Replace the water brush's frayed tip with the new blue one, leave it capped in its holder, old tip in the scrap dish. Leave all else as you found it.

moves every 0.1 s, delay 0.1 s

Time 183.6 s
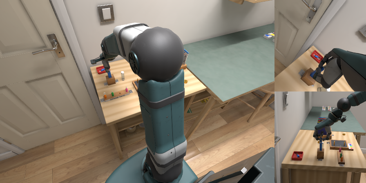C548 R457620398498600499459500591000t521534606i519555607m506545568e509532301

Rt492499501i506505501
R507500504t489501500i508502500m500499502
Rt491502500i507498500
Rt497504499i502495499
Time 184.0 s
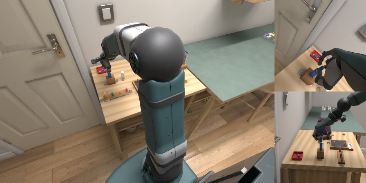C548 R457619398498600499458500591004t514533607i525560608m506544569e509532301

Rt503508498i497491497
Rt507511497i494489496
R504501502t507507498i495492496
hold
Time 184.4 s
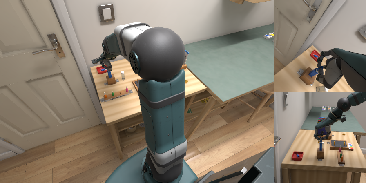C548 R458619399499600500458500591000t514539606i524550606m506544570e509532301

Rt504505497
Rt504505497i497496497
Rt504505496
R501501501t505505496
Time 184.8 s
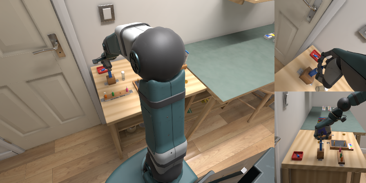C548 R459619399499600500458500591000t516539606i523551606m506544570e510532301

Ri498496497
Rt503505497
hold
Rt501493503i498505502
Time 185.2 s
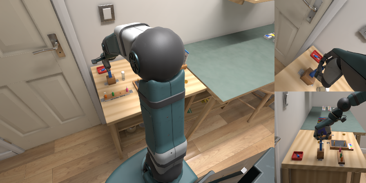C548 R458619398499600500458500591000t520541604i521552606m506544569e510532301

Rt501492502i497508502
Rt501492502i497510502
Rt498495500i500509501
Rt494498500i504507501
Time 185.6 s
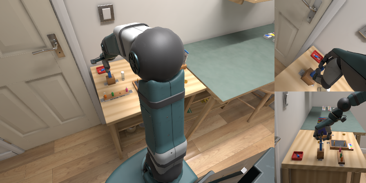C548 R457620398498600499458500591000t521534606i520553607m506545569e509532301

Rt490500500i507505502
R506501504t490502500i508501502
Rt494503500i504497500
Rt501506499i499493498
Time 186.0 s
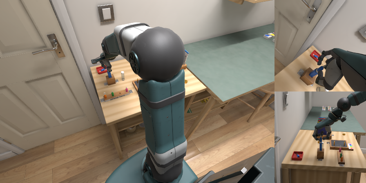C548 R458619398498600500458500591003t510533606i528559608m506544570e509532301

R504501502t506510497i495490496
R504501502t507511497i494490496
Rt506506498
Rt505505498
